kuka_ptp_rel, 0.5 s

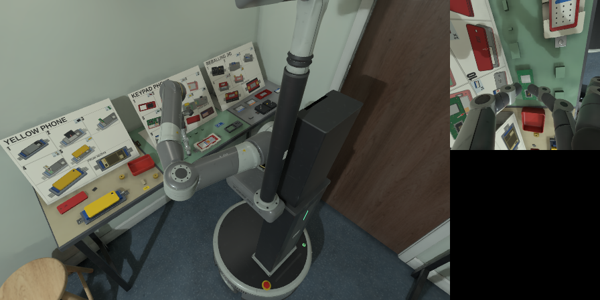R joints -88 88 -104 122 -51 -118 15, 494 213 77, 16 8 -98, -97 18 -15, 10, tips 0 -18 176, 30 123 158, 0 15 178, -30 124 158. Torso joints 659. Base. Camera -309 568 859, 53 -46 -72, -65 -76 0

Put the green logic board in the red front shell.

PTP_REL {A1 3.38, A2 -0.02, A3 2.33, A4 -8.51, A5 -2.09, A6 -4.88, A7 -1.27}
SET_index({index_x 0.0, index_y 1.1, index_z -0.9})
SET_torso({t1 0.9})
